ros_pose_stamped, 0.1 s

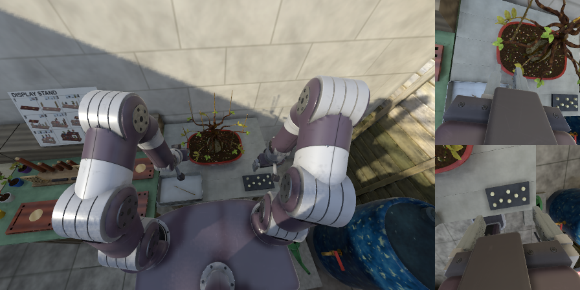R 303 -283 209, 13 -5 -99, -1 -100 5, 94. L 427 90 235, 62 -17 -76, -12 -99 12, 26. Base. Camera 11 -11 889, 55 -8 -83, -15 -99 0
right_pose: {position: {x: 0.3028, y: -0.2827, z: 0.2090}, orientation: {x: 0.998, y: -0.006, z: 0.063, w: 0.026}}
right_gripper: {position: 0.0940}
left_pose: {position: {x: 0.4272, y: 0.0899, z: 0.2350}, orientation: {x: 0.938, y: -0.038, z: 0.336, w: 0.077}}
left_gripper: {position: 0.0263}
base: {forward: 0.0000, left: 0.0000, turn_left: 0.000}

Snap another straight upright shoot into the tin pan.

right_pose: {position: {x: 0.3027, y: -0.2830, z: 0.2089}, orientation: {x: 0.998, y: -0.005, z: 0.063, w: 0.026}}
left_pose: {position: {x: 0.4504, y: 0.0884, z: 0.2400}, orientation: {x: 0.920, y: -0.092, z: 0.377, w: 0.057}}
base: {forward: -0.0001, left: 0.0000, turn_left: 0.000}
